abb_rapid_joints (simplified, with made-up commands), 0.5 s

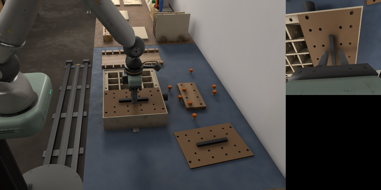R joints 5 29 6 117 -5 35 6, 486 4 847, -1 0 -100, -2 -100 0, 34. Torso joints 482. Base. Camera 402 -780 1458, 12 79 -60, 99 -14 1
MoveAbsJ [4.7,28.9,6.2,117.1,-5.3,34.9,6.4], v10, fine, tool0;
g_MoveTo 33.5;
Set_torso [482.2];
Set_base [0.0,0.0,0.0];

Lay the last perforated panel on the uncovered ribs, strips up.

MoveAbsJ [11.1,33.2,6.6,105.1,-5.2,39.0,-2.2], v200, fine, tool0;
